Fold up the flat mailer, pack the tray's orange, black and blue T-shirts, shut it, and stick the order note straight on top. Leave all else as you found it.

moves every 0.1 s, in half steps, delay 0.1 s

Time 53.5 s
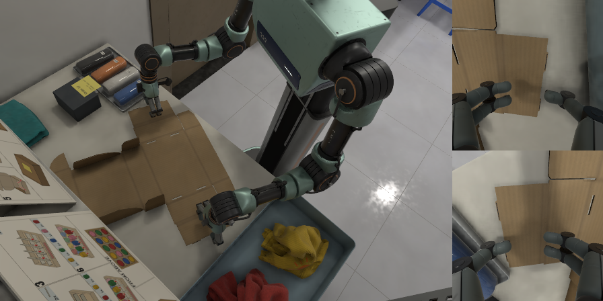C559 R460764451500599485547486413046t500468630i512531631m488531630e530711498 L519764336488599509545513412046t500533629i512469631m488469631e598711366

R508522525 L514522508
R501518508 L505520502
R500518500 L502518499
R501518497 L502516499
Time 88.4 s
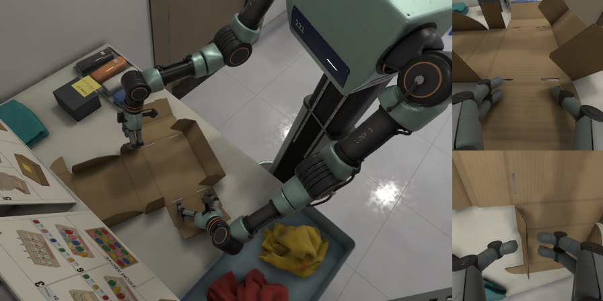C559 R448747401484596478549488414028t500477629i512522631m488522630e526676450 L506764357458557570588509546081t500550645i512452646m488452647e580676343

R497504497
R494506496
R493506494
hold
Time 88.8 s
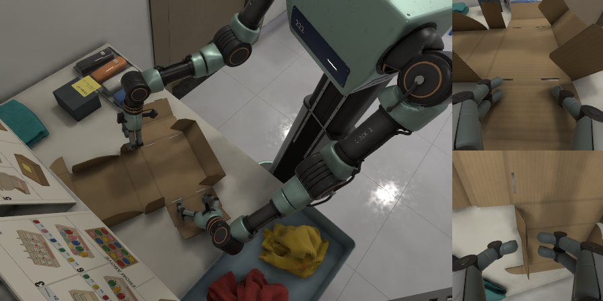C559 R447747401484596478549488414028t500477629i512522631m488522630e525676449 L506764358457557570588509546081t500550645i512452646m488452647e580676343

Lm500508501
hold
Rt500501500i500499500m500499500
R497514499499498498500 Lt500490501
R498528501501498497500t500502500m500498500
R496532501501500497500t500502500i500499500
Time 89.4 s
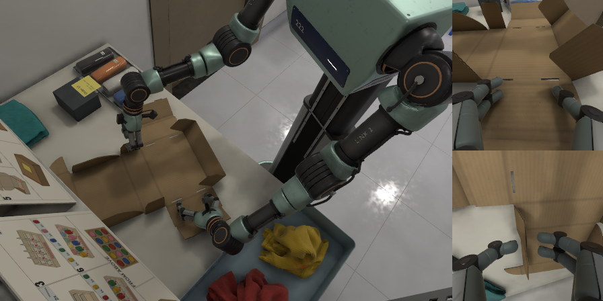C559 R448748401485596478549488414027t500478629i512521631m488522630e525676449 L506764358457557570588509546081t500549645i512452646m488452647e580676343

R496526500t500501500
R496522501t500502499i500497499m500498499
R496522501t500500501i500499500m500499500
Lt500490500
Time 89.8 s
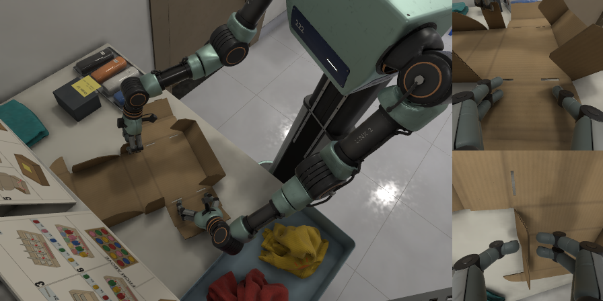C559 R447754401486597478549488414023t500480629i512519630m488520630e522674448 L506764357458557570588509546081t500549646i512452646m488452647e580676343

R497506499t500499501
R497502499i500501500
Rt500502499i500498500m500498500
Rt500505499i500495500m500495500
Rt500505500 Lm500509500
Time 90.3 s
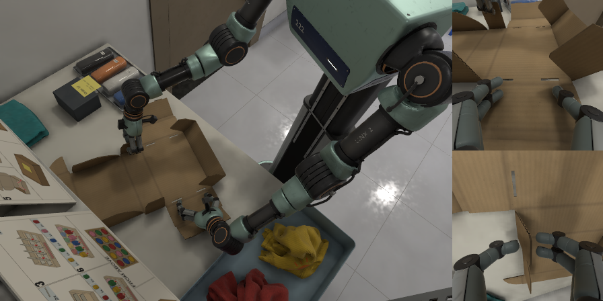C559 R447756401485596478549488414023t500479630i512519630m488519630e522674448 L506764358458557570588509546080t500549645i512452646m488452647e580676343

Rt500504500i500495500m500495500 Lt500490500
Rt500503500i500495500m500495500
Rt500503500i500495500m500495500
Rt500503500i500495500m500495500
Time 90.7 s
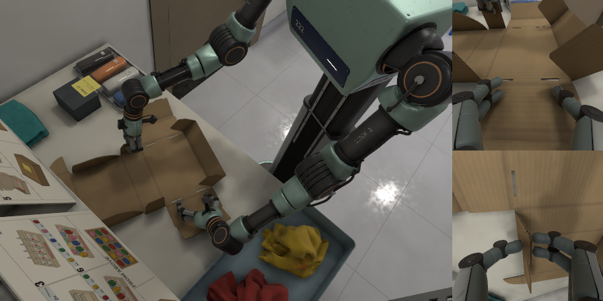C559 R447756401485596478549488414012t500485629i512513630m488513630e522674448 L506764358458557570588509546081t500549645i512452646m488452646e580675343

Rt500503500i500495500m500495500
Rt500504500i500495500m500495500
Rt500504500i500495500m500495500
Rt500501499i500499499m500499499 Lt500490501
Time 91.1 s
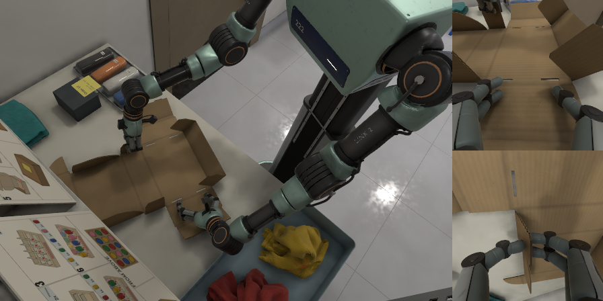C559 R447756401485596478549488414002t500488630i512507631m488508631e522674448 L506764358458557570588509546081t500549645i512452646m488451646e580675343

Rt500506496i500496497m500495497 Lm500510501
Rt500511492i500492494m500492494
Rt500513491i500491494m500490493
hold
Rt500513491i500490494m500489494
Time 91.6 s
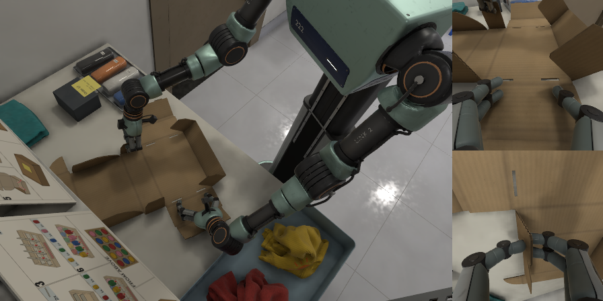C559 R447756402485597478549488414000t500489629i512506630m488507630e522674448 L506764357458557570589509546081t500550646i512452646m488452646e580675343

hold
hold
hold
hold
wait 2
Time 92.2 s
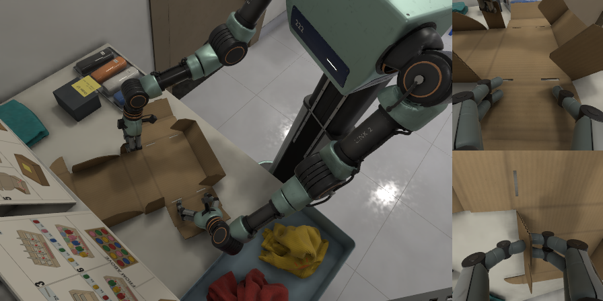C559 R447756402485597479549489414000t500489629i512506630m488506630e522674448 L506764357458557570589509546081t500550646i512452646m488452646e580675343

R500504496
R503506497
R511504500497500499500
R521500505497500497500
R528500511
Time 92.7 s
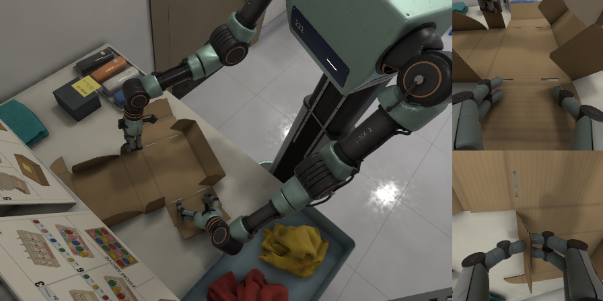C559 R448756402485596478550488414000t500489629i512506630m488506630e523675449 L506764357458557570589509546081t500550646i512452646m488452646e580675343

R531502514496500495500 Lm500510501
R533506513
R534508515496498495500 Lm500510501
R534510517495498493500 Lt500489500
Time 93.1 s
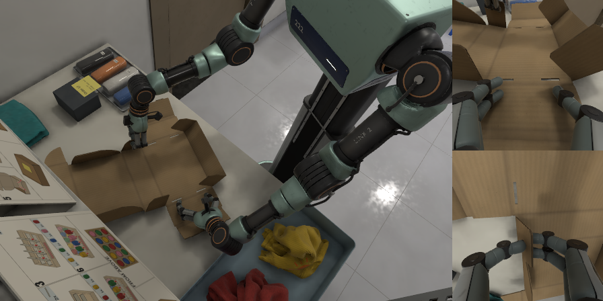C559 R452754404485596476550486414000t500489629i512506631m488506630e528677452 L506764357459557571589509545081t500550646i512452646m488452647e580675343

R535512519495498493500
R536516516495498493500
R537518518495498491500t500512494i500488491
R535520519495498491500 Lm500510501
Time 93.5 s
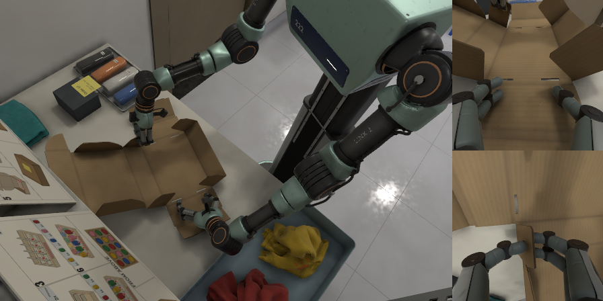C559 R457754407487595472550482416000t500490626i512508633m488507630e533680458 L506764358458557571589509545080t500549645i512452646m488452647e580675343

R533524519495496491500t500511496i500486489
R532526516495496491500
R530528516495498491500t500509498i500485488
R529530514495498491500
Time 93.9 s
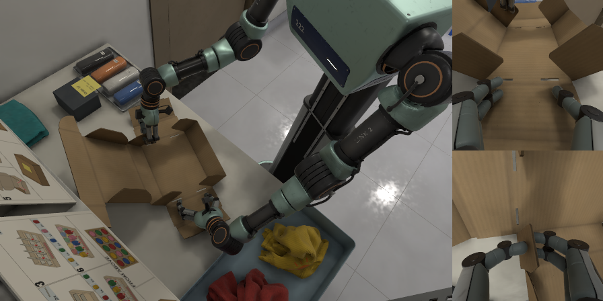C559 R461756411490594467551476417000t500491625i512509633m488507630e536680463 L506764358458557570589509545080t500549645i512452646m488451647e580675343

R528532513495496491500 Lt500491501m500511500
R525532510493496494500t500508500i500484487
R523534508495496493500
R521536509495496493500t500507501i500483485
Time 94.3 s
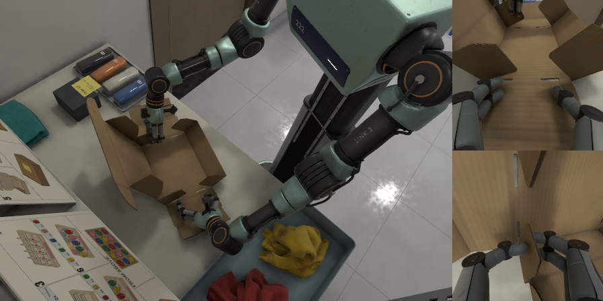C559 R466760413493593463551471419000t500491624i512509633m488507630e538681466 L506764358458558570589509545080t500549646i512452646m488452647e579675343

R517534506495498493500 Lm500511499
hold
R506516498
Rt500507502i500483484m500488493 Lt500492500
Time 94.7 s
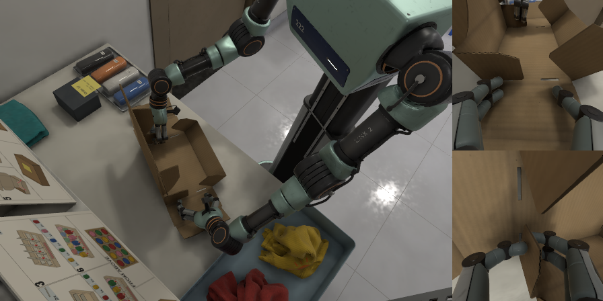C559 R468763414494592461551469420000t500491624i512509633m488507630e538681467 L506764358459558571589509545080t500549646i512452646m488452646e579675342

hold
hold
Rt500506503i500482484 L509500496507486480500t500492497i500505498m500508498
L513476490519472460500t500493497m500506499
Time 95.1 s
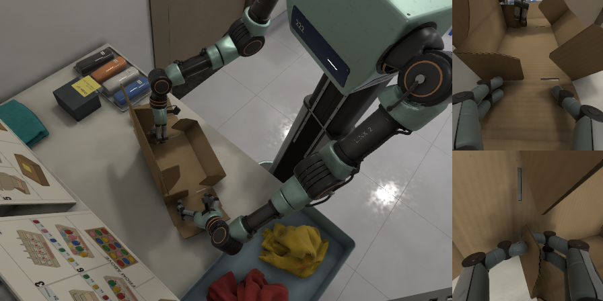C559 R468764414494592461551469420000t500491625i512508633m488507630e538681467 L506764358459558570589508545078t500547645i512452646m488452646e579675343

L515454490530464450500t500498498m500505499
Rt500510497i500486487m500489494 L515436494535460446500t500501499i500501500m500502498
L519428505539458440500i500502498m500501498
L526426522540456437500i500501499
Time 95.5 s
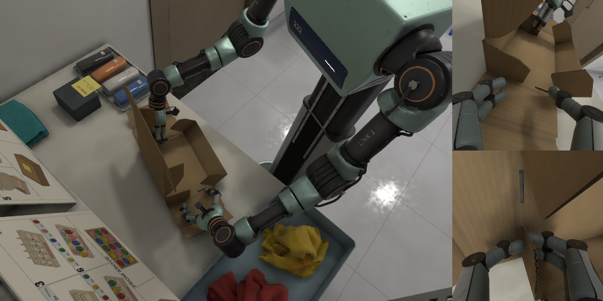C559 R467764414495592461551469420000t500488630i512505630m488506629e538681467 L509753356462557573565460565067t500542643i512457644m488459644e592680347

L529424532543452434500i500501499
Rt500511495i500487488m500490495 L532428537545452433500
L530430540546454435500
L525434544544454436500
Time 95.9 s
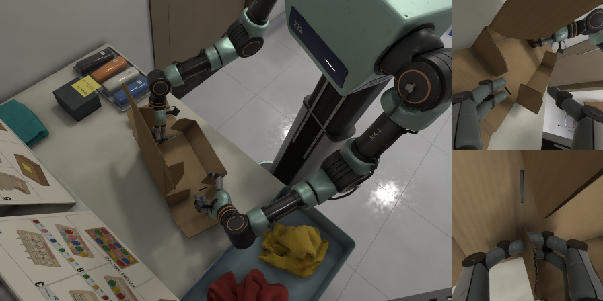C559 R467764414495592461551469420000t500488630i512505630m488506629e538681467 L515737363462551577513420559067t500543642i512458644m488459643e604682354

L519442549539458440500
L499466563526474462500
L479490573511490485500
L479502551
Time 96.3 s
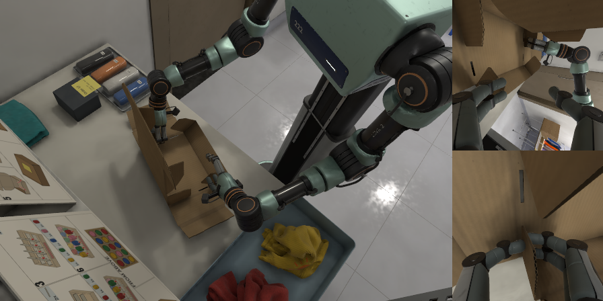C559 R467764414495592461551469420000t500489630i512505630m488506629e538681467 L515729375460547578479412542067t500543642i512458644m488459643e607682365

L491502521
hold
hold
hold
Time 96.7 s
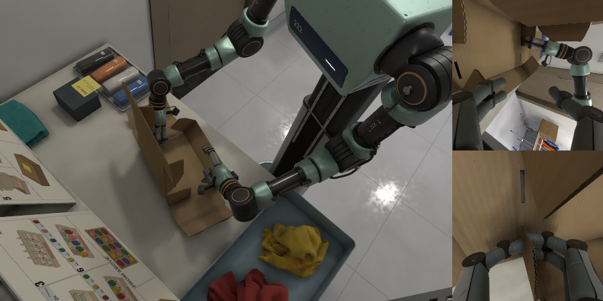C559 R467764414495592461551469420000t500489630i512505630m488506629e538681467 L513730378460547579478412542067t500543642i512458644m488459643e606682367

hold
L500500500
L502500499
hold
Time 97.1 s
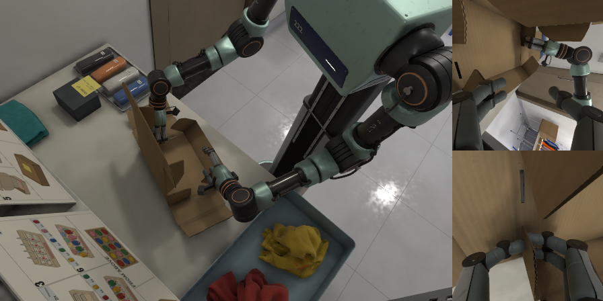C559 R467764414495592461551469420000t500489630i512505630m488506629e538681467 L513730378460547579478412542067t500543642i512458644m488459643e606682366

Rt500512494i500487489m500491495
hold
hold
R506504500504498500500
R506504498510498505500
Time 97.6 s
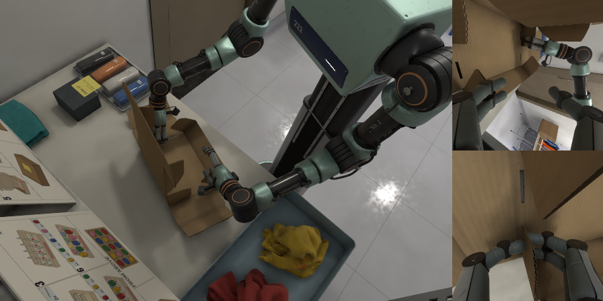C559 R467764414495592462551469420000t500489630i512505630m488506629e538681466 L514730378460547579479412542067t500543642i512458644m488459643e606682366

R506504498513500506500
R506502498513500506500
R506502500508500503500
hold
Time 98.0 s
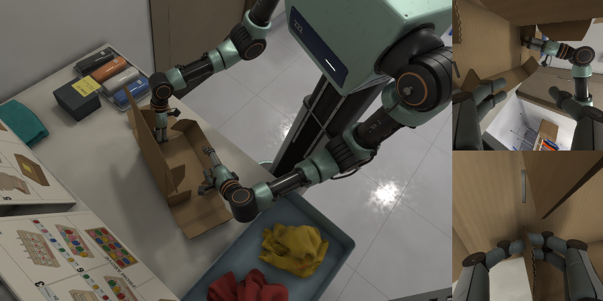C559 R468764414490595470553479418000t500489630i512505629m488505629e541682464 L514730378460547579479412542067t500543642i512458644m488459643e606682366

R505504502502500499500
Rm500492497
hold
hold
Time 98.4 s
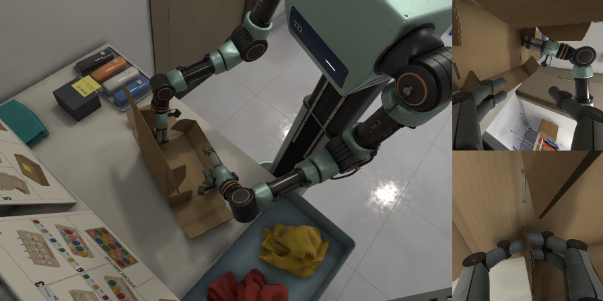C559 R468764414490595471553481417000t500489630i512505629m488505629e541682463 L514730378460547579478412542067t500543642i512458644m488459643e606682366

L511506502500492500500
L521512505501488502500
L519518505501490502500
L507518502
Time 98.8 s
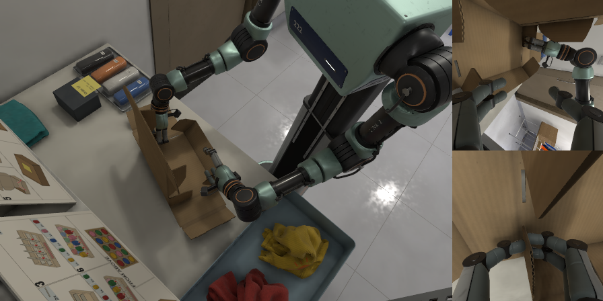C559 R468764414490595471553481417000t500489630i512505629m488505629e541682463 L516732378456547577477412541067t500543642i512458644m488459643e610682368

L492516495
R503504501 L480510486
L475508486
L475508486m500497501
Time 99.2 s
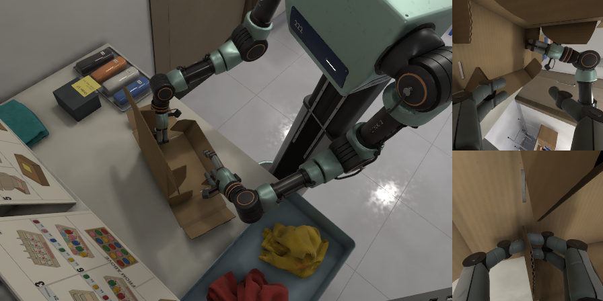C559 R468764414490595471553481417000t500489630i512505629m488506630e541682463 L513735377455547576477411540066t500543642i512458644m488461643e607682365

L478510487
Rt500512493i500488490m500492496 L478512487m500496501
L478514487
L478516487m500495500
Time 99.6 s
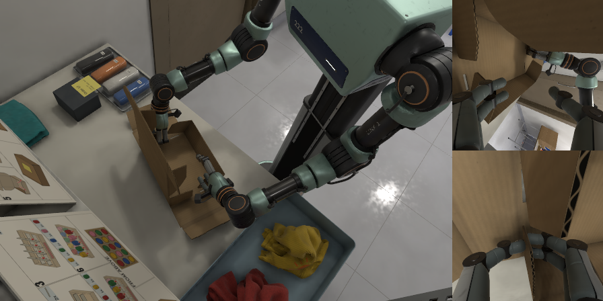C559 R468764414490595471553481417000t500489630i512505629m488506630e541682463 L508737374455547576477412540066t500543642i512458644m488461644e601682362

L480518486m500494500
L480518488
L486514491m500493500
L489512494m500493500
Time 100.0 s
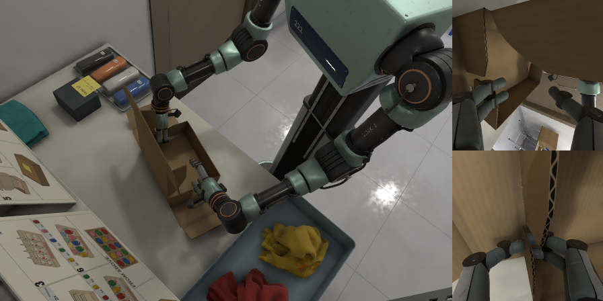C559 R468765414490595471553481417000t500489630i512505629m488506629e541682463 L504740371455547576476412540066t500543642i512458644m488461643e595681358

L492510495m500493500
L492512497m500493500
L496512500
L500514500m500493500
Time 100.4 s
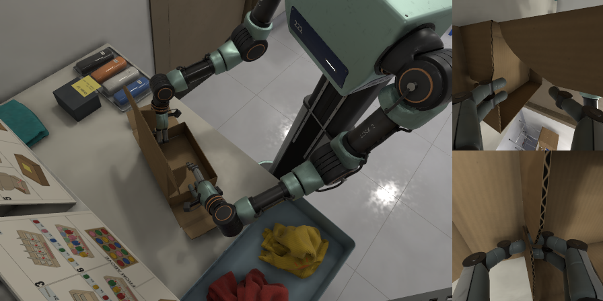C559 R468765414490595471553481417000t500489630i512505629m488506629e541682463 L502743370455547576477412540066t500543642i512460643m488459643e593681356

hold
L503508501i500494500
Rt500512492i500488491 Li500492501
Li500491501m500490501
Li500490501
Li500489501
Rt500510494i500491493m500494497 Li500488500m500489500
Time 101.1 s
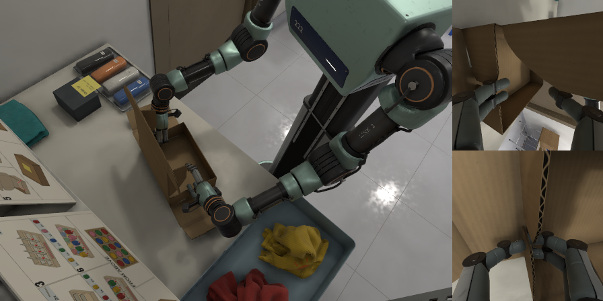C559 R468765414490595471553481417000t500489630i512505629m488506629e541681463 L501743370455547576476412541064t500542642i512463643m488460643e592681356

Rt500503498i500497498m500498499 L500506500i500487500
Rt500499500i500501500m500501500 Li500486500m500489500
Rt500498500i500502500m500502500 L499506498i500485500m500489500
R503496503t500496500i500503500m500503500 Li500485500m500489500
R509468507496498495500t500495500i500504500m500504500 Li500486500
R515442518495498491500i500505500m500505500 Li500485500m500489500
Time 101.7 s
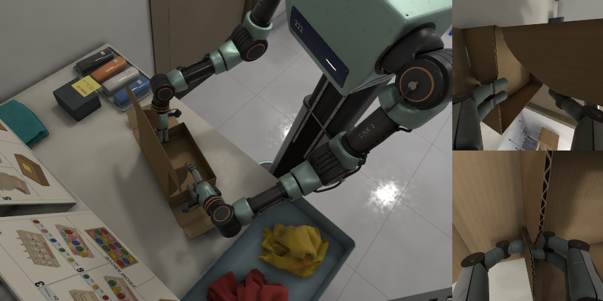C559 R468764414491595471553480417005t500486630i512508630m488508630e541682465 L501743369455547576476412540065t500542642i512461643m488459643e592681356

R512430532496498491500t500490501i500513501m500513501
R506434543496498489500t500487501i500517501m500516501 Li500484500m500489500
R490450553496498489500i500515501m500514501 Lm500489500
R478464564496498489500t500494500i500509500m500508500 Li500484500
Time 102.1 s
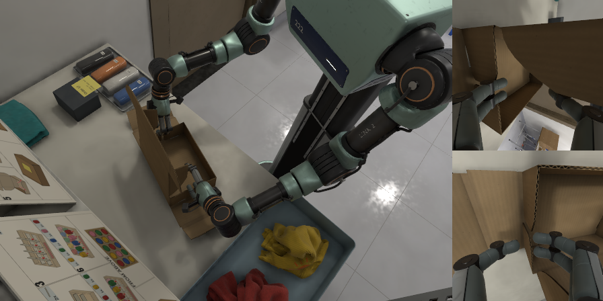C559 R471750421498595468552473419029t500475630i512521631m488521631e541681476 L501743370455547576476412540066t500542642i512460643m488459643e592681356

R467478571496496489500i500503500
R464490574496496489500 Li500484500
R465500571496498489500t500500499
R467508569496498491500 Li500484500
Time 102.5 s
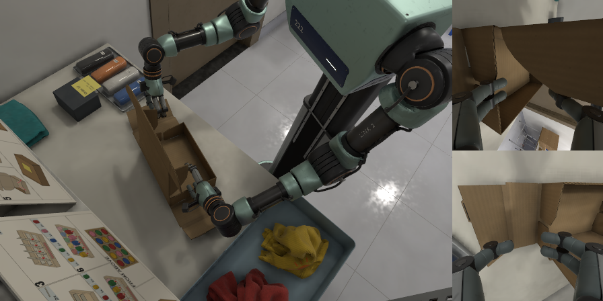C559 R464747437506593465552467421038t500471630i512527631m488527631e531676487 L501743370455547576476412541066t500542642i512460643m488458643e592681356

R472524554497498493500 Li500483500
R480536538498500494500
R490528519
R497510503
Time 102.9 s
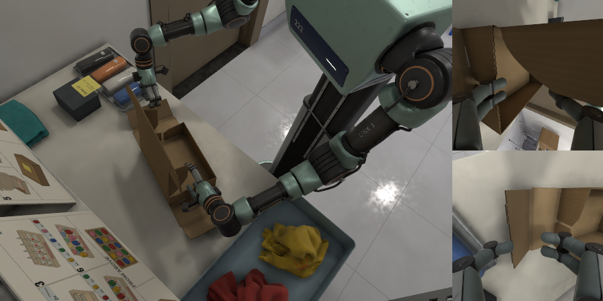C559 R459752447511592462550462422038t500471629i512527631m488527631e525673488 L501743370455547576476412541067t500543642i512459643m488458643e592681356

hold
R501500497
R499502498t500501500i500499500 Lm500491501
R499514498m500499500
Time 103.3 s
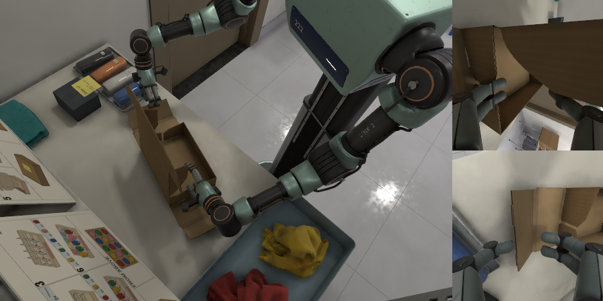C559 R459753447511592463550462422038t500471629i512527631m488527631e525673488 L501743370455547576476412541067t500543642i512459644m488458643e592681356

R499526496t500501500 Li500483499m500491500
R499532496
R500532496501500502500 Lm500492500
R500526496 Li500482499
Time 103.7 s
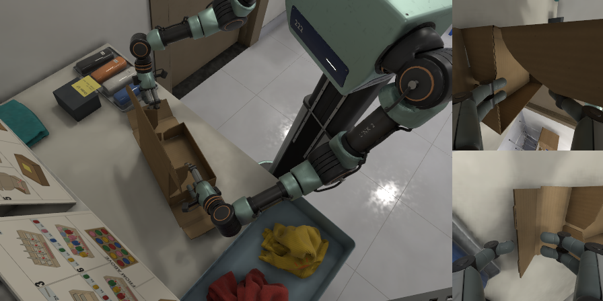C559 R459758447511592463550462422036t500472629i512526631m488526631e523674485 L501743370455547576476412541067t500543642i512459643m488458644e592681356

R500518496 Lm500492500
R500514494
R502512495t500504500i500496500m500496500
R502506495t500505500i500495500m500495500
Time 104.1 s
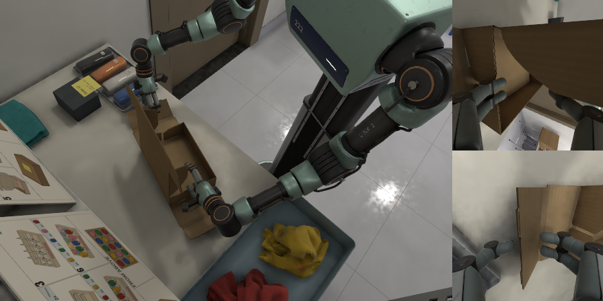C559 R459762446510592463551463422036t500473629i512526631m488526631e522674482 L501743370455547576476412541067t500543642i512459643m488458644e592681356

R503500497499500498500i500495500m500495500 Lm500492499
R500496496t500503500i500495500m500495500
R500494496497500499500t500502500i500495500m500495500 Lm500493499
Rt500502500i500495500m500495500
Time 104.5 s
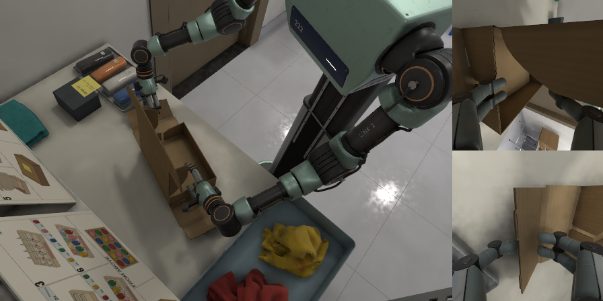C559 R459763446511592462550462422025t500477629i512520631m488520631e522674482 L501743370455547576476412541067t500543642i512459643m488458643e592681356

Rt500503500i500495500m500495500
Rt500504500i500495500m500495500
Rt500504500i500495500m500495500 Lm500492501
Rt500504500i500495500m500495500 Li500482499
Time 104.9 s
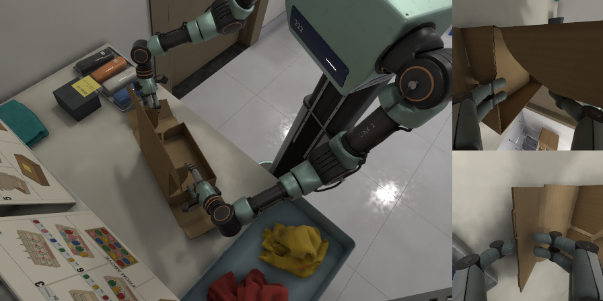C559 R459762445511592461550461423016t500481630i512514631m488514631e522674482 L501743370455547576476412541067t500543642i512459643m488459643e592681356

Rt500504500i500495500m500495500
Rt500504500i500495500m500495500
R499496498501500502500t500505500i500495500m500495500
R503484492499500509500t500505500i500495500m500495500
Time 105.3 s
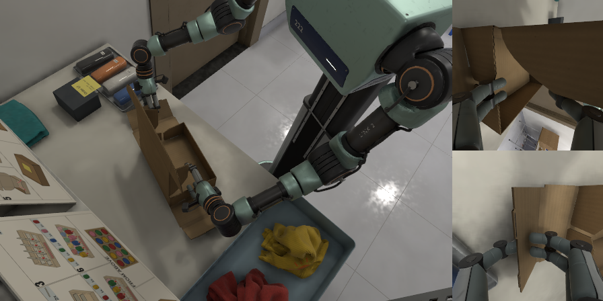C559 R459762445511592461550461423006t500485630i512509631m488508631e522674483 L501743370455547576476412541067t500543642i512458643m488459643e592681356

R508468486498500516500t500501498i500498498m500499499
R511460483497502520500t500503496i500496496m500499498
R510460481497502520500t500505495i500495495m500498497
R513462478502502521500t500505497
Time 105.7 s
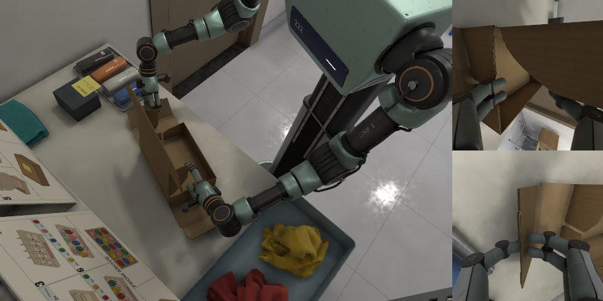C559 R460757443502592460553465423003t500487629i512508631m488506630e530675488 L501743370455547576476412541067t500543642i512458643m488459643e592681356

R514464475504504522500t500505498i500494498m500497499
R515464473507506523500
R516466470507506523500m500497499
R516470470506506521500t500505498m500496498
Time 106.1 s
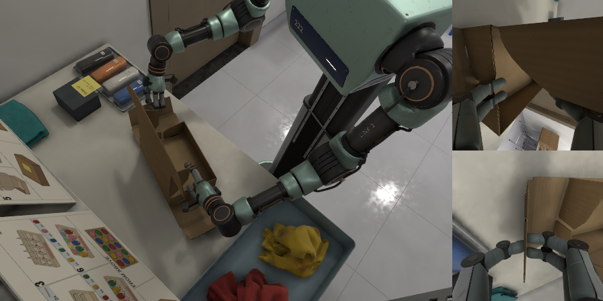C559 R463748438484592464556478420000t500488628i512505630m488504629e543677492 L501743369455547576476412541067t500543642i512458643m488458644e592681356

R517472468508506521500 Lm500492500
R519474465510508520500m500495497
R520478462510508520500
R521480460509508518500
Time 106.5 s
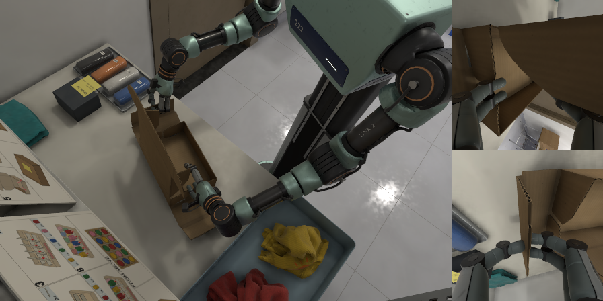C559 R466743433471591469555489417000t500488629i512505630m488505630e552679488 L501743369455548575476412541067t500543642i512458643m488458644e592681356

R520482458508508516500 L502510499i500483500
R522486457507508512500i500497499m500493495
R522490457504506509500
R522494457503504507500
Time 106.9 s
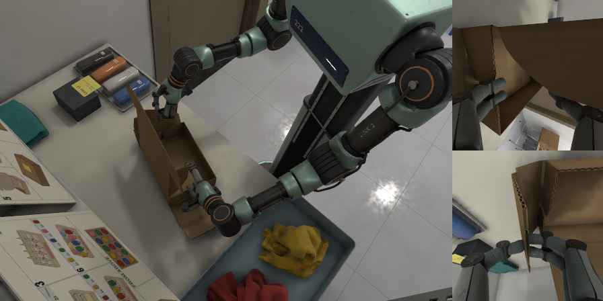C559 R470740426459588477550501414000t500488629i512504629m488506631e563681477 L501743370455547576476412541067t500543642i512458644m488458644e592681356

R521494460505502507500
R513496473i500499500m500491493
Li500484499
hold
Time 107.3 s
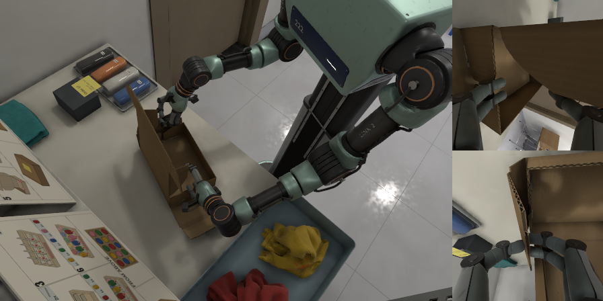C559 R474738419454587480549506413000t500488629i512504630m488506631e571681466 L501743369455547576476412541067t500543642i512458644m488458644e592681356

hold
Lm500493500
hold
Rt500506498i500499500m500490492
Li500485499
R498504501497500499500
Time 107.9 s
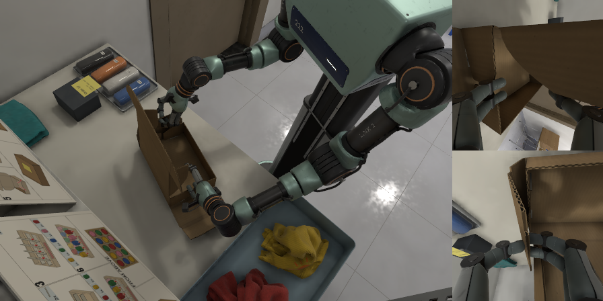C559 R474738419454587480549506413000t500488629i512504630m488506631e571681466 L501743369455547576476412541067t500543642i512458644m488458644e592681356

R489508515493498494500
R479512534491494488500
R472516545489492483500
R469520548488490481500
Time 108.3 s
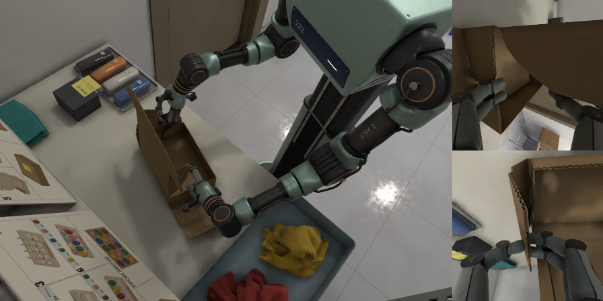C559 R471739423459588476551500414000t500488629i512505631m488506630e562681477 L501743369455547576477412541067t500543642i512458644m488459643e592681356

R470522546488490479500
R475522540488492479500t500504499i500499500m500494495
R483514524492496486500t500501500m500498499
Rt500499500i500501500m500502501 Li500485499
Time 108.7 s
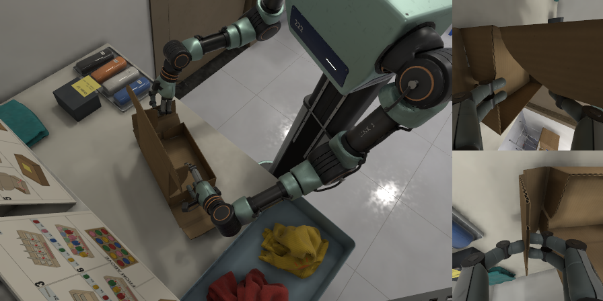C559 R466744432474591467555486418000t500488629i512505631m488504629e549679489 L501743370455547576476412541067t500543642i512458643m488459643e592681356

Rt500497499i500502499m500504501
R501498497t500496500i500504500m500505501
Rt500495500i500505500m500505501
R500500500t500489500i500515500m500514500
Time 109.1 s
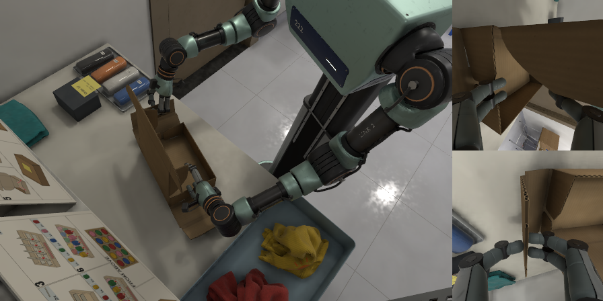C559 R466744432475591466555485418006t500485629i512508631m488508630e549679489 L501743369455547576476412541067t500543642i512458643m488459643e592681356

Rt500489501i500515500m500514500
hold
Rt500498501 Li500485500
Rt500501500i500502500
